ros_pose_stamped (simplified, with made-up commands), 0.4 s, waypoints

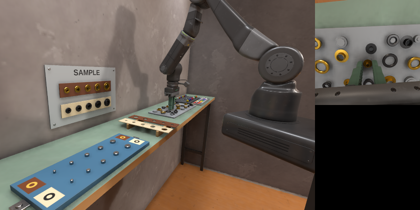R 550 90 24, 0 0 -100, -52 85 0, 20. Base. Camera -217 654 244, 83 -51 -22, -51 -86 5
pose: {position: {x: 0.5499, y: 0.0896, z: 0.0244}, orientation: {x: 0.271, y: -0.963, z: 0.001, w: 0.001}}
gripper: {position: 0.0203}
base: {forward: 0.0000, left: 0.0000, turn_left: 0.000}

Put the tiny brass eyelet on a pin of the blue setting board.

pose: {position: {x: 0.5500, y: 0.0897, z: 0.0244}, orientation: {x: 0.271, y: -0.963, z: 0.001, w: 0.000}}
gripper: {position: 0.0003}
base: {forward: 0.0001, left: -0.0002, turn_left: 0.000}
